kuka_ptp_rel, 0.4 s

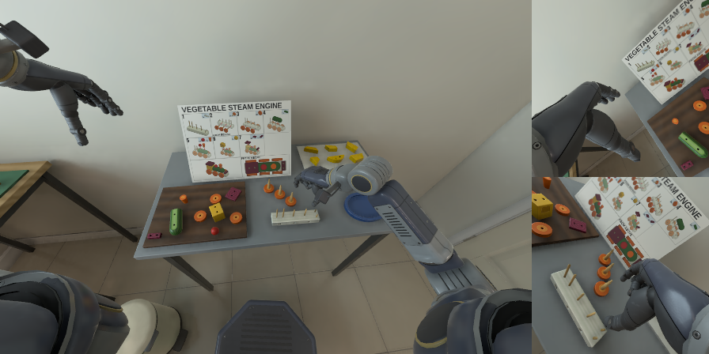R joints 54 51 -73 114 53 -76 8, 465 -116 98, 4 8 -100, 80 60 8, 48, tips 15 3 124, 15 90 126, 6 43 74, -10 41 64, -22 40 58. L joints 74 95 -43 91 84 -102 16, 451 386 358, 0 0 -100, -100 0 0, 96, tips 15 12 123, 21 -106 124, 4 -106 125, -13 -107 122, -28 -104 102. Torso joints 580. Base. Camera 112 4 578, 66 2 -75, 3 -100 0

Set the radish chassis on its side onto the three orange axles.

R: PTP_REL {A1 16.89, A2 -4.23, A3 -17.13, A4 15.29, A5 -13.67, A6 7.68, A7 -16.07}
R: GRIP(48.1)
R: SET_ring({ring_x 0.0, ring_y 0.0, ring_z 1.0})
